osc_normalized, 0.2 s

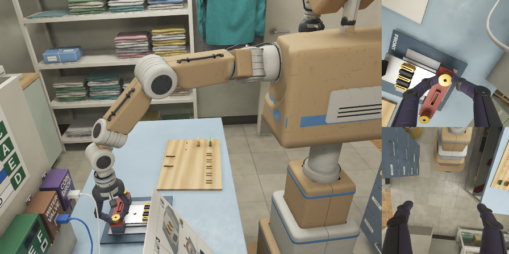R 343 -50 393, 0 0 -100, 0 100 0, 126, tips 0 -74 146, 0 74 147. L -124 731 77, 0 -1 -100, -37 93 0, 18, tips 0 17 146, 0 -18 146. Base. Camera -816 526 780, 86 -6 -50, -10 -99 -5

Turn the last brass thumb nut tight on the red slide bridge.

[0.000, 0.000, 0.000, 0.000, 0.000, 0.000, -1.00, 0.000, 0.000, 0.000, 0.000, 0.000, 0.000, 0.004, -0.001, 0.001, 0.003, -0.014, -0.330, 0.95, 0.000, 0.000, 0.000, 0.000, 0.000, 0.000, 0.000, 0.000, 0.000]
